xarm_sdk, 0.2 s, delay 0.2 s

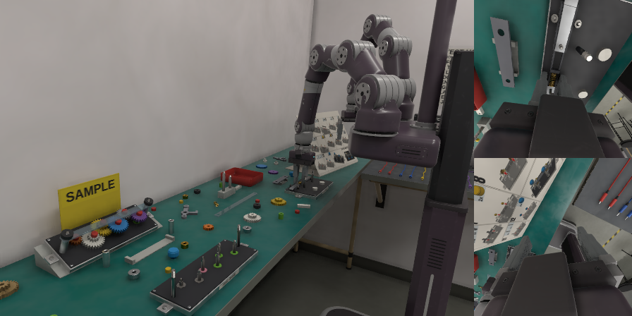R 256 -401 176, -1 0 -100, -82 -57 0, 94. L 357 -54 32, 0 0 -100, -100 -1 0, 24. Base. Camera -110 1222 450, 50 -83 -24, -85 -52 4
right.set_servo_cartesian([256.2, -401.4, 176.1, 179.8, 0.3, -55.4])
right.set_gripper_position(850)
left.set_servo_cartesian([357.3, -53.8, 32.1, -179.8, 0.1, -89.5])
left.set_gripper_position(219)
base.move(0.0, 0.0, 0.0)

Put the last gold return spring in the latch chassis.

right.set_servo_cartesian([256.1, -401.4, 176.1, 179.8, 0.3, -55.4])
left.set_servo_cartesian([358.2, -53.8, 40.3, -179.8, 0.1, -89.5])
left.set_gripper_position(218)
